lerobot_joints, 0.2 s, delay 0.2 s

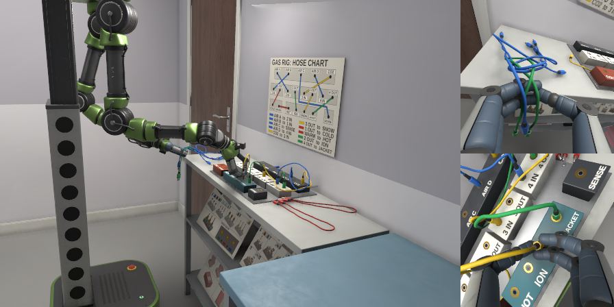R joints 28 -8 99 45 -47 91, 526 -404 903, 44 -30 -85, -80 -56 -21, 0, tips 0 -10 131, 12 10 130, -12 0 128. L joints -26 -26 94 113 -26 -6, 427 39 890, 90 -17 -40, -10 -98 19, 0, tips 0 4 129, 12 -2 131, -12 -3 130. Torso joints 744. Base. Camera -108 -1627 1334, 41 88 -24, 91 -41 3
{"right_j1.pos": 28.0, "right_j2.pos": -7.8, "right_j3.pos": 98.6, "right_j4.pos": 44.6, "right_j5.pos": -46.7, "right_j6.pos": 90.6, "right_grip.pos": 0, "right_thumb_x.pos": 0.0, "right_thumb_y.pos": -10.0, "right_thumb_z.pos": 130.8, "right_index_x.pos": 11.5, "right_index_y.pos": 10.3, "right_index_z.pos": 129.7, "right_middle_x.pos": -11.5, "right_middle_y.pos": 0.3, "right_middle_z.pos": 127.6, "left_j1.pos": -26.4, "left_j2.pos": -26.2, "left_j3.pos": 93.6, "left_j4.pos": 113.4, "left_j5.pos": -25.8, "left_j6.pos": -6.2, "left_grip.pos": 0, "left_thumb_x.pos": 0.0, "left_thumb_y.pos": 3.5, "left_thumb_z.pos": 129.0, "left_index_x.pos": 11.5, "left_index_y.pos": -2.2, "left_index_z.pos": 130.7, "left_middle_x.pos": -11.5, "left_middle_y.pos": -2.6, "left_middle_z.pos": 130.4, "t1.pos": 744.4, "forward.pos": 0.0, "left.pos": 0.0, "turn_left.pos": 0.0}

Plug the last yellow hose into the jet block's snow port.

{"right_j1.pos": 28.0, "right_j2.pos": -7.6, "right_j3.pos": 97.5, "right_j4.pos": 45.1, "right_j5.pos": -46.1, "right_j6.pos": 89.9, "right_grip.pos": 0, "right_thumb_x.pos": 0.0, "right_thumb_y.pos": 4.6, "right_thumb_z.pos": 119.5, "right_index_x.pos": 11.5, "right_index_y.pos": -1.5, "right_index_z.pos": 125.1, "right_middle_x.pos": -11.5, "right_middle_y.pos": -2.9, "right_middle_z.pos": 125.1, "left_j1.pos": -26.4, "left_j2.pos": -26.3, "left_j3.pos": 93.7, "left_j4.pos": 113.4, "left_j5.pos": -25.8, "left_j6.pos": -6.1, "left_grip.pos": 0, "left_thumb_x.pos": 0.0, "left_thumb_y.pos": -2.7, "left_thumb_z.pos": 124.9, "left_index_x.pos": 11.5, "left_index_y.pos": 3.3, "left_index_z.pos": 127.3, "left_middle_x.pos": -11.5, "left_middle_y.pos": 2.7, "left_middle_z.pos": 127.9, "t1.pos": 744.5, "forward.pos": -0.1, "left.pos": 0.0, "turn_left.pos": 0.0}
